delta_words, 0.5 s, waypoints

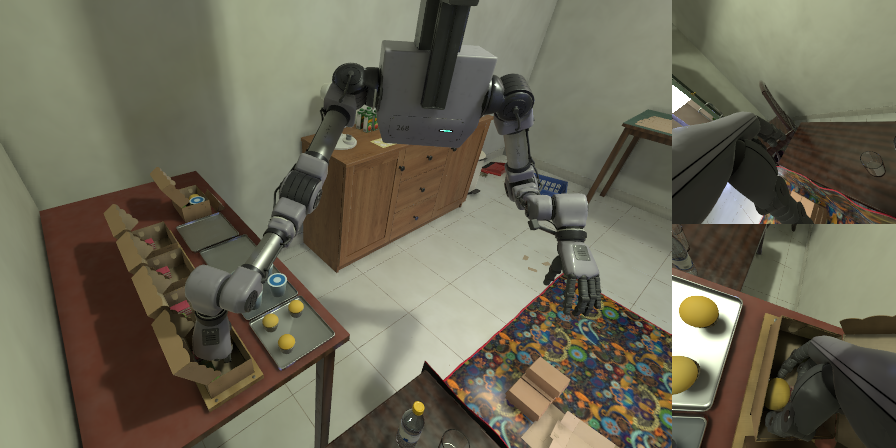R -242 734 500, -21 81 54, 15 58 -80, 29, tips 15 16 124, 23 77 125, 5 43 74, -11 40 66, -27 38 59. L 590 626 585, -1 98 -18, 6 18 98, 96, tips 15 12 123, 26 -105 124, 5 -106 125, -16 -106 122, -40 -102 103. Base. Camera 1583, 3 59 81, 100 -5 0

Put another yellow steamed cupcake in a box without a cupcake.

R right 6 up 62 near 5 close 1t500499500i500500500m500500499r500500500l500500499 L right 0
